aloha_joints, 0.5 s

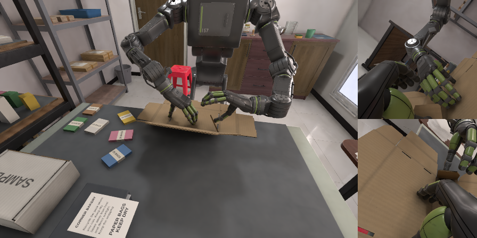R joints 59 34 -71 81 92 -57 -50, 506 -87 24, 4 3 -100, 12 99 3, 96, tips 15 -10 124, 22 102 125, 4 103 125, -13 103 122, -28 100 104. L joints 45 21 -40 58 128 -71 -107, 540 29 95, 17 -76 -63, 20 65 -73, 67, tips 15 -6 124, 21 -88 126, 4 -88 125, -13 -89 121, -28 -91 109. Torso joints 380. Base. Camera 1048 18 437, -78 -17 -61, -21 98 -1
[0.777, 0.374, -0.705, 1.004, 2.230, -1.234, -1.865, 0.70, 0.015, -0.006, 0.124, 0.021, -0.088, 0.126, 0.004, -0.088, 0.125, -0.013, -0.089, 0.121, -0.028, -0.091, 0.109, 1.026, 0.602, -1.236, 1.414, 1.607, -0.996, -0.866, 1.00, 0.015, -0.010, 0.124, 0.022, 0.102, 0.125, 0.004, 0.103, 0.125, -0.013, 0.103, 0.122, -0.028, 0.100, 0.104, 0.380, 0.000, 0.000, 0.000]

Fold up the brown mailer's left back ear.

[0.757, 0.385, -0.687, 1.030, 2.249, -1.207, -1.816, 0.69, 0.015, -0.006, 0.125, 0.021, -0.088, 0.125, 0.004, -0.088, 0.125, -0.013, -0.089, 0.121, -0.028, -0.091, 0.109, 1.007, 0.592, -1.250, 1.387, 1.604, -0.996, -0.882, 0.86, 0.020, -0.004, 0.125, 0.021, 0.102, 0.125, 0.004, 0.100, 0.128, -0.013, 0.103, 0.122, -0.028, 0.101, 0.104, 0.379, 0.000, 0.000, 0.000]
